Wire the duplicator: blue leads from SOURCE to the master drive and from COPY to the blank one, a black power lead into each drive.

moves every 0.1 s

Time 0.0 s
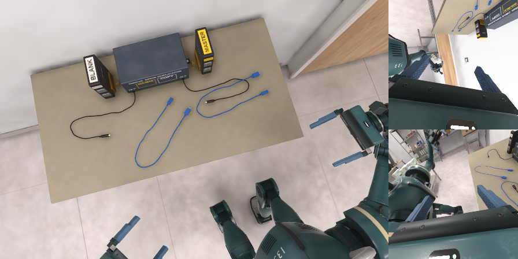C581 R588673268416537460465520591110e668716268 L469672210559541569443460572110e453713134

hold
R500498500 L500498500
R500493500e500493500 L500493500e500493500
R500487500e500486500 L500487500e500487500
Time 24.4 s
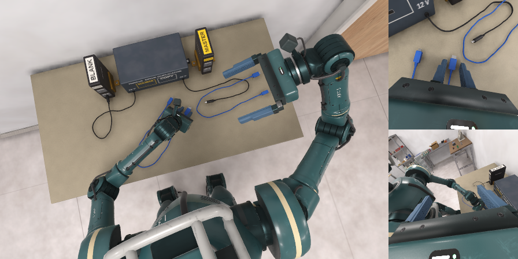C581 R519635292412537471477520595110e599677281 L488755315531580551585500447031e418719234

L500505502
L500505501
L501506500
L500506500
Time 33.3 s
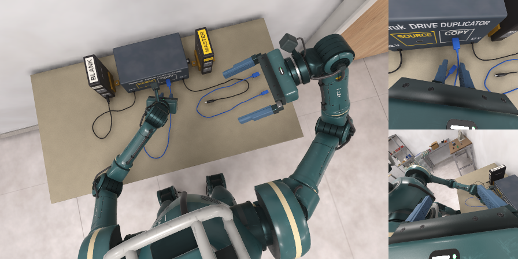C581 R519635292412537471477520595110e599677281 L467746328509580560599500486027e421718237

L492521481500527500500e463497481
L493519483500525500500
L493516485500522499500
L495513488500516499500
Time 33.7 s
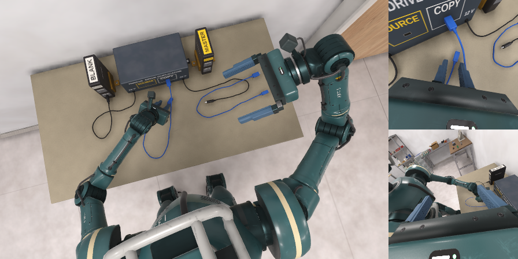C581 R519635292412537471477520595110e599677281 L464753321528580553588500453027e408716230

L496509492500511500500
L498505496500506500500
hold
hold
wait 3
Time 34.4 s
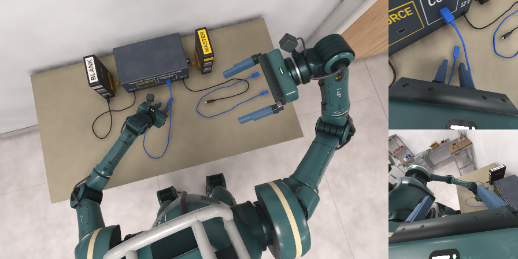C581 R519635292412537471477520595110e599677281 L463755319532580551585500447027e405715228

hold
L501500501500500500497
L503501503500500500497
L504502504
L503502504
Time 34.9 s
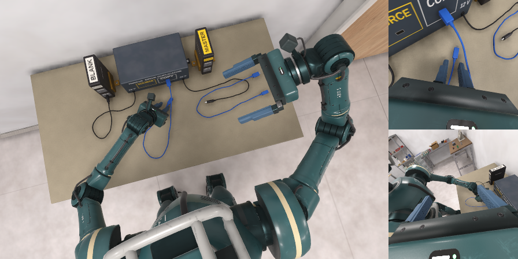C581 R519635292412537471477520595110e599677281 L464756320532580551585500447024e406715229

L503502504
L504502504
L504502505
L503501505
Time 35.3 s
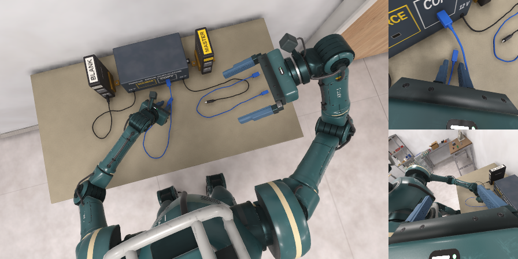C581 R519635292412537471477520595110e599677281 L466756322532580551585500447024e408716231

L503501504
L504502504
L504502505
L503502505
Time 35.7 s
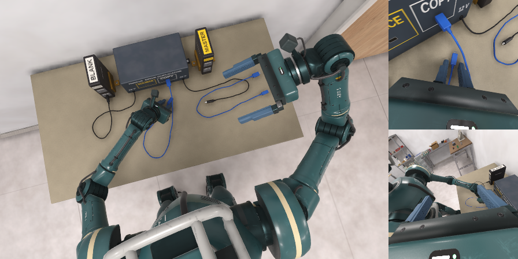C581 R519635292412537471477520595110e599677281 L467757324532580551585500447024e409716233

L503502504
L504501504
L504501504
L503502505
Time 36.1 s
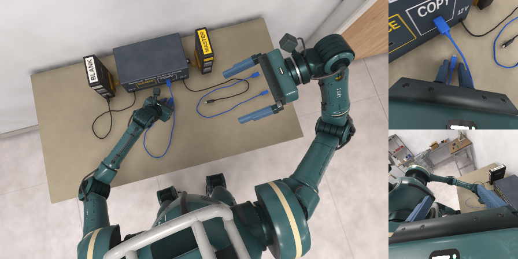C581 R519635292412537471477520595110e599677281 L469758326532580551585500447024e411715234

L503502504
L502502502
L501502501
L500504500
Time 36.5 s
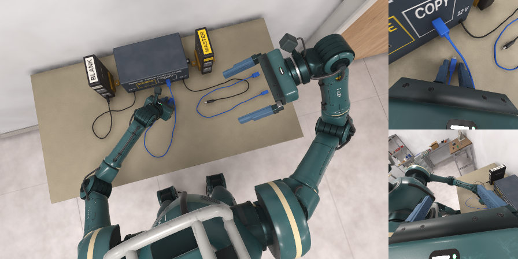C581 R519635292412537471477520595110e599677281 L469759327532580551585500447024e412715235

L500504500
L500504500
L500504500
L500500500
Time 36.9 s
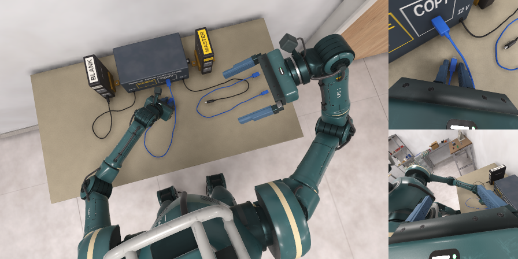C581 R519635292412537471477520595110e599677281 L469759327532579552585500447024e413716235

hold
hold
hold
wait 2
L500500500500500500495
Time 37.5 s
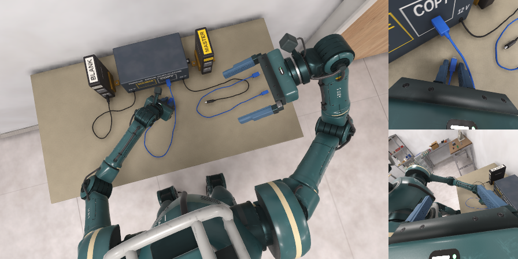C581 R519635292412537471477520595110e599677281 L469759327532580551585500447024e413716235

hold
L500500500500500500481
hold
hold
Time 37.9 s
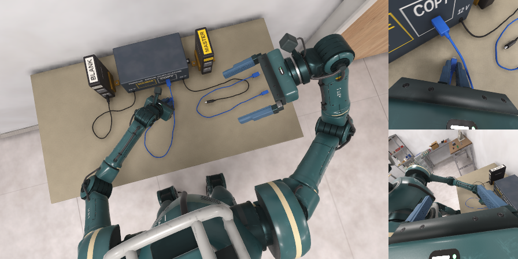C581 R519635292412537471477520595110e599677281 L469759327532580551585500447013e413716235

hold
L496493493
L490486486
L482477480500498500500
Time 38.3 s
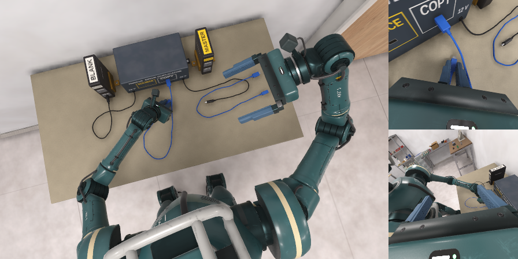C581 R519635292412537471477520595110e599677281 L467756323532580551585500447013e410716233

L475472478500495500500
L468471480500490500500
L462473485499486500500
L457475490499482500500
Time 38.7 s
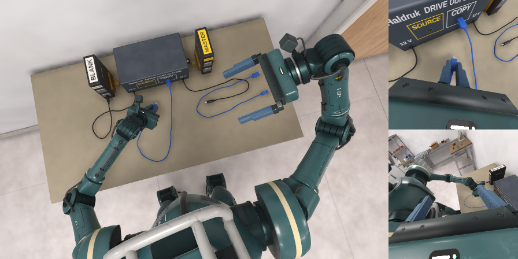C581 R519635292412537471477520595110e599677281 L453743316523580556592500461013e399714225

L454478492500480500500
L453481492500478500500
L451483492500478500500
L450486493500477500500
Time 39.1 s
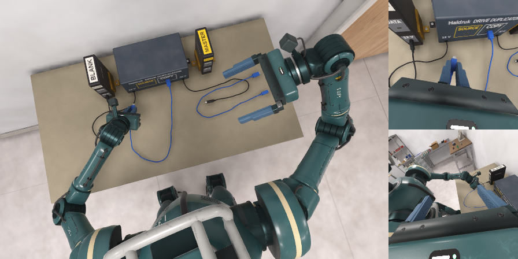C581 R519635292412537471477520595110e599677281 L432735312505579560600500492013e393712218

L450491494500477501500
L449495499499478501500
L452498507499480500500
L464503517500487500500
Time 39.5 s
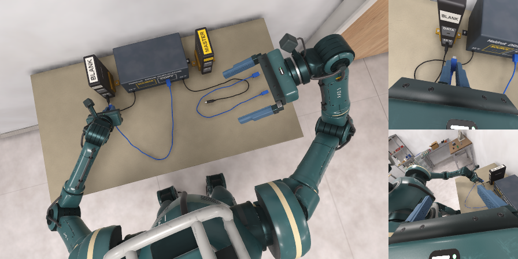C581 R519635292412537471477520595110e599677281 L412734313487580559598499522013e389710214

L478506524500493501500
L489506523
L495505517
L498503508
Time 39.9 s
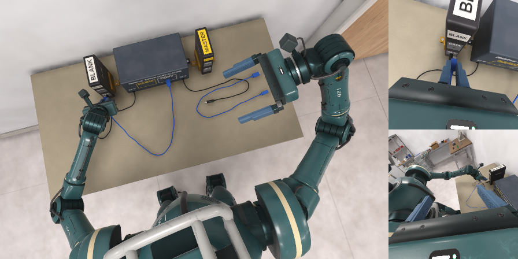C581 R519635292412537471477520595110e599677281 L407736322484580558597500526013e392710220

hold
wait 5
L499499501
L497498502
L496498503
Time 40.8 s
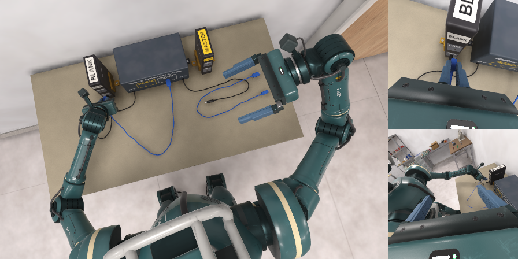C581 R519635292412537471477520595110e599677281 L407736322484580558597500525013e392710221

L495498503
L496499503
L497499504
L498500505
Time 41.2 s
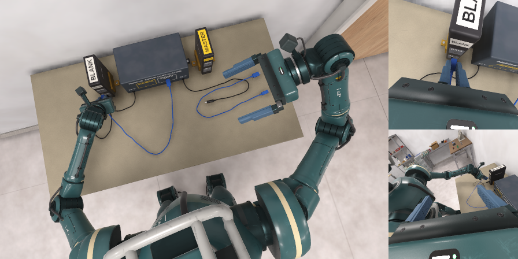C581 R519635292412537471477520595110e599677281 L405735323484580558597500525013e392709222

L499500506
L499500506
L499499505
L498499505501500500500
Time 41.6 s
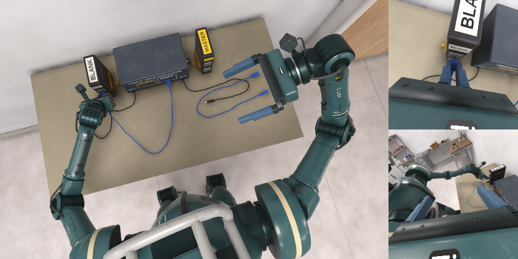C581 R519635292412537471477520595110e599677281 L405735326485580558597500525013e392709224

L498499506
L498499507
L497499509
L497499510
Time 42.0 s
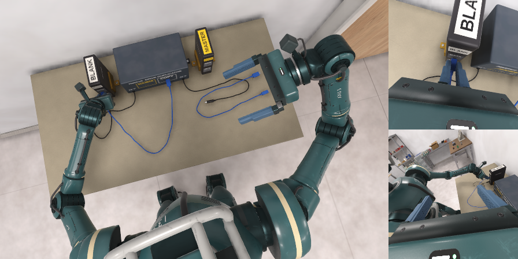C581 R519635292412537471477520595110e599677281 L405735326485581557597500525013e393708225

L496499511
L500501501500500500500
L499500501501500500500
hold
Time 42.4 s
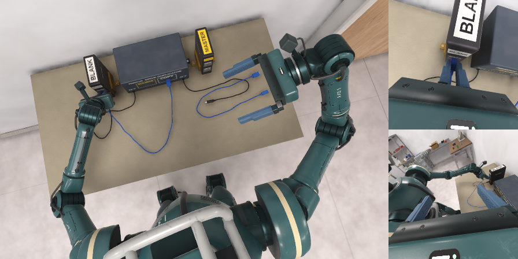C581 R519635292412537471477520595110e599677281 L404735327485581557597500525013e393708225

hold
hold
hold
L500499500501500500500
L500499499
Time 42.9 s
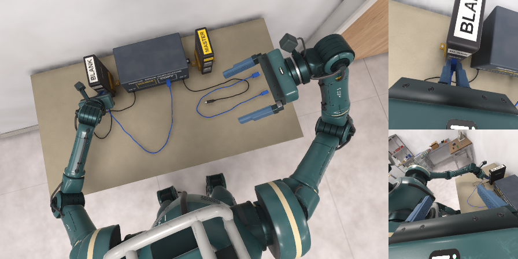C581 R519635292412537471477520595110e599677281 L404735327485580558597500525013e393708225

hold
hold
L500499498501500501513
hold
hold
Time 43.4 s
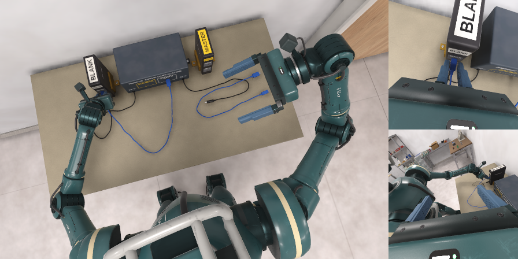C581 R519635292412537471477520595110e599677281 L404735327485579559597500525020e393709224

L500500500
hold
hold
hold
R498502508493503502500 L502490492
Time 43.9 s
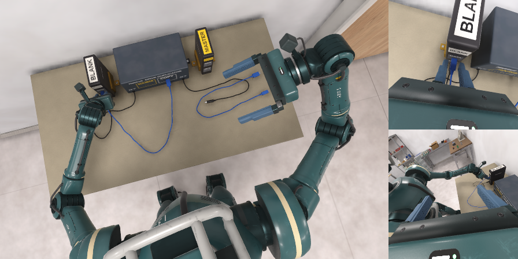C581 R519635292412537471477520595110e599677281 L404735327485579559597500525026e393709224

R496504517485507505460 L504479483
R495507526477511507460 L501473470499503500500
R495508531473513509460 L498473461498506499500
R495510534471514510460 L493476454498508499500
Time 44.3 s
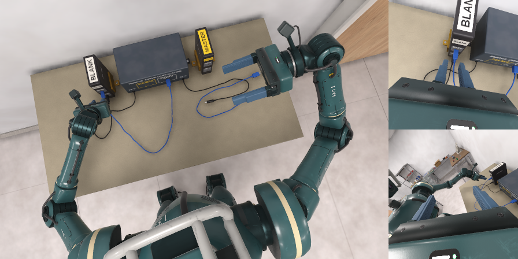C581 R517637302405520475487546588086e601683278 L405725315487580559598500521026e386706217

R495511536471515510460 L491481452497509499500
R496511536471514510460 L490485455497509499500
R497512537471514510463 L490488461497508500500
R499514537471515510500 L493492470498507500500
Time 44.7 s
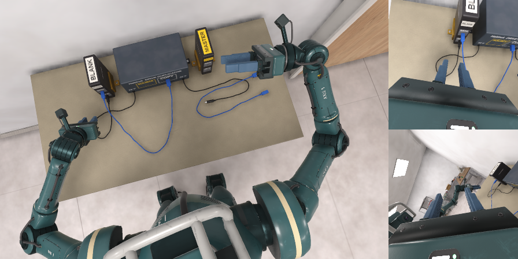C581 R516642317400498492493577563050e602690272 L401718297495582557600500509026e376698200

R500516537472515511500 L495495479498505500500
R502517537472515512500 L497497489
R503519537472515512500
R505521537472515513500
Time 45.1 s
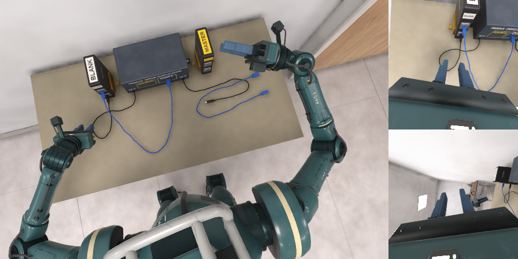C581 R516649333403483518488595528031e603695267 L400716291497583556600500504026e374694194

R507522536473515513500
R508524536473515514500
R510525535474515514500
R512528533474515515500
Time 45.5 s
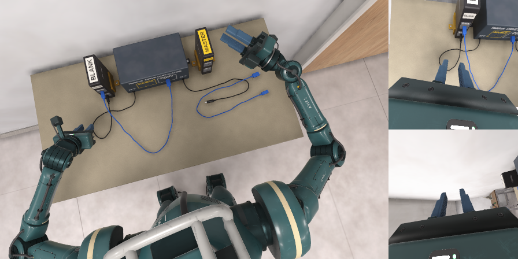C581 R520659348414476546471595494031e604698263 L400717291497583556600500505026e374694194

R514529531475516516500
R515531530475517516500
R517532528476517517500
R519534526477518517500
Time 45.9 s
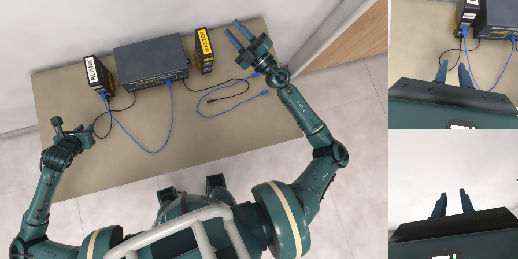C581 R526672361434479572445579472031e605697262 L400716291497583556600500505026e374694194

R520537523478518518500
R521536520479519517500
R521538517478520517500
R521537515479521517500e492505505
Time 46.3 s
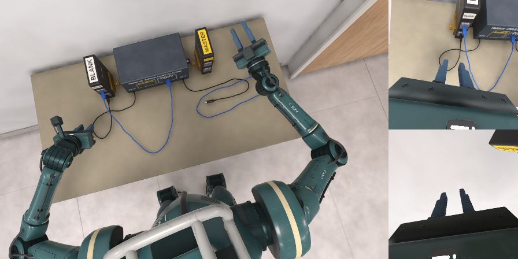C581 R535687370461492592419551470031e604698263 L400716291497583556600500505026e374694194

R521539512480521517500e488510505
R521539509481522517500e484514504
R521539506482524517500e480517504
R520538503482524516500
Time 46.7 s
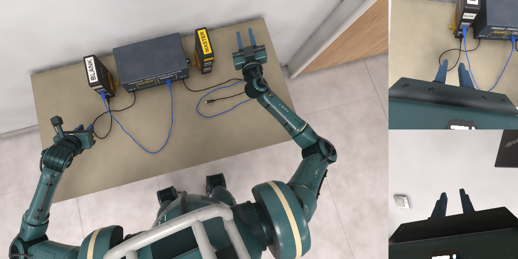C581 R544704374492513599403521489031e598704264 L400716291497583556600500505026e374694194

R519538501483525515500
R519538498484526514500
R518538494484526514500
R517537490484527514500
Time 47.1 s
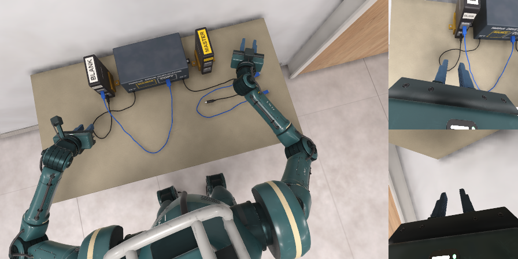C581 R552720373522537590403501523031e586711266 L400717291497583556600500505026e374694194

R515536488485528513500
R513536485486528512500e469508509
R513534483486529511500e471504509
R512533481486529511500
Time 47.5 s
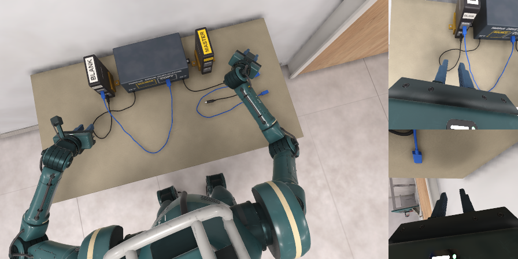C581 R558735367545561566421492561031e573715269 L400716291497583556600500505026e374694194

R509532480486529510500
R507529479488527509500
R506523481490523507500
R504517485492517505500
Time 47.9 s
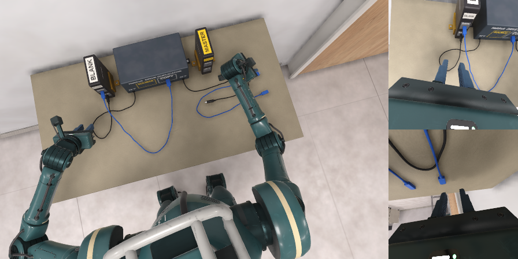C581 R562748359555576534451497587031e562715273 L400717291497583556600500505026e374694194

R502512490494512504500
R501506495497506502500
hold
R500500500
hold
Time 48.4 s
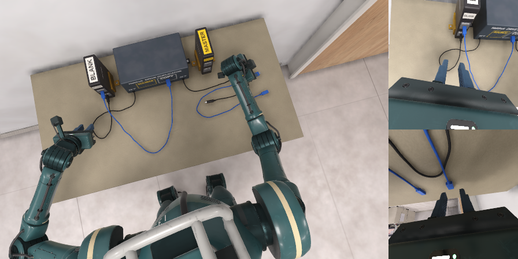C581 R562751356555580523462500592031e559714274 L400716291497583556600500505026e374694194

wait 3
R501501500
R503503500
R504504500
R504504500
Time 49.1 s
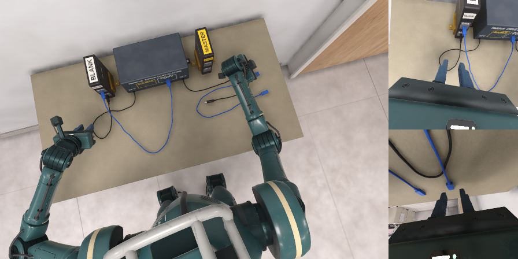C581 R563752356555580523461500592031e560715274 L400716291497583556600500505026e374694194

R504504500
R505504500
R505505500
R504505500
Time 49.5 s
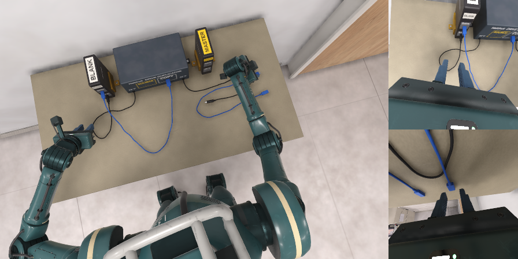C581 R565754356555580523461500592031e561715273 L400716291497583556600500505026e374694194

R504504500
R504504500
R504505499
R504505499
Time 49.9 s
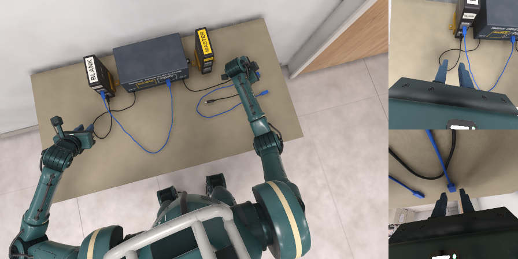C581 R567756356555580523461500592031e561715273 L400716291497583556600500505026e374694194

R502505500
R500505500
R499505500
R500506500
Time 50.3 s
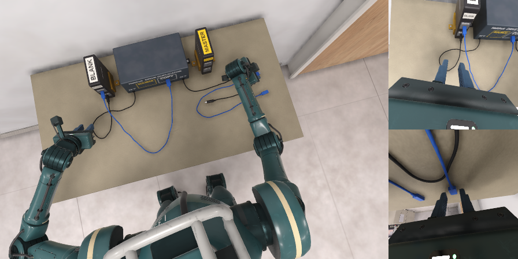C581 R567758356555580523461500592031e561716272 L400717291497583556600500505026e374694194

R500506500
R500505500
R500504500
R500504500
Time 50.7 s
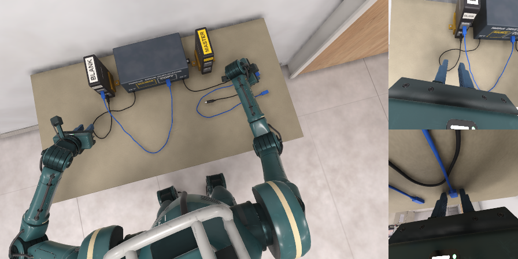C581 R567760356556580523461500592031e561716272 L400716291497583556600500505026e374694194

R500500500
hold
hold
hold
hold
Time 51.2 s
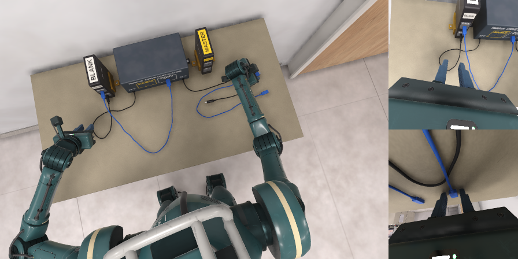C581 R567760356555580523461500592031e561716272 L400717291497583556600500505026e374694194

hold
R500500500500500500492
hold
hold
hold
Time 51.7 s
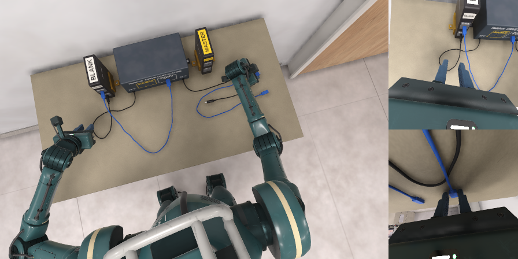C581 R567760356555580523461500592023e561716272 L400716291497583556600500505026e374694194

R500500500500500500477
hold
hold
hold
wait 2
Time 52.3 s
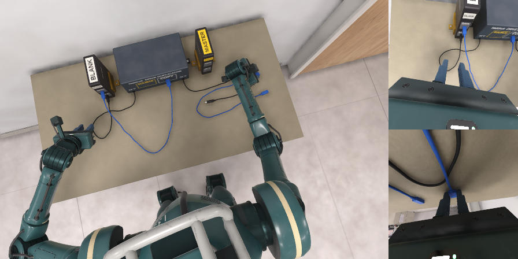C581 R567760356555580523461500592017e561716272 L400716291497583556600500505026e374694194

R500489500
R499477500
R495464499500498500500
R488457497500496500500
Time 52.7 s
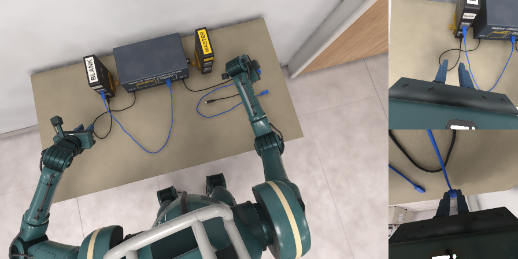C581 R566751356555580524460500592017e562715273 L400716291497583556600500505026e374694194

R477459493500492500500
R466466489500488499500
R458474486500485499500
R455478485500484500500e493503497
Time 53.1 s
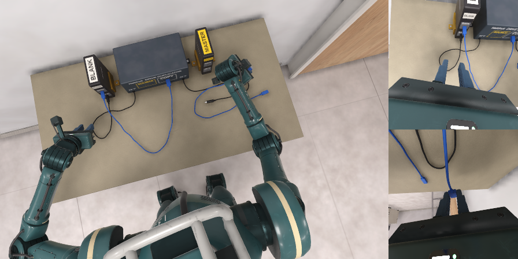C581 R551735351550579535443499582017e561716272 L400717291497583556600500505026e374694194

R454482485500484500500e492502498
R453484484500483500500e489502499
R452486484500483500500e487503499
R451487484500483500500
